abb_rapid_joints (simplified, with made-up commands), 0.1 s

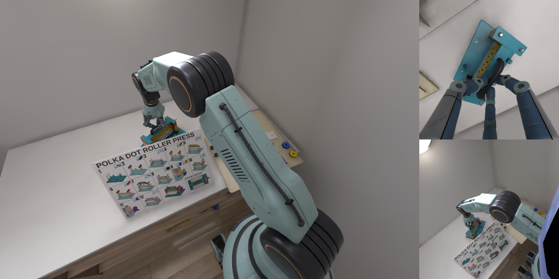R joints -15 45 70 2 53 -15, 609 181 137, 7 8 -99, 87 48 10, 16, tips 0 -11 147, 14 12 149, -14 12 149. Torso joints 290. Base. Head -26 54. Camera 37 178 732, 52 -25 -81, -44 -90 0
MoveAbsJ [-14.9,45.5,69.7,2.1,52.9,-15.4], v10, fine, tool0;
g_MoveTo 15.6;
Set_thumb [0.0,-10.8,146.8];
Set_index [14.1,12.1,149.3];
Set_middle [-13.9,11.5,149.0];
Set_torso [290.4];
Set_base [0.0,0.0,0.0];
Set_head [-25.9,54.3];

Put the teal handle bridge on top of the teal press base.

MoveAbsJ [-14.8,45.3,71.0,2.5,51.1,-15.9], v60, fine, tool0;
g_MoveTo 0.3;
Set_thumb [0.0,-0.9,142.0];
Set_index [11.3,5.9,147.5];
Set_middle [-11.0,5.7,147.1];
Set_base [-0.1,0.0,0.0];
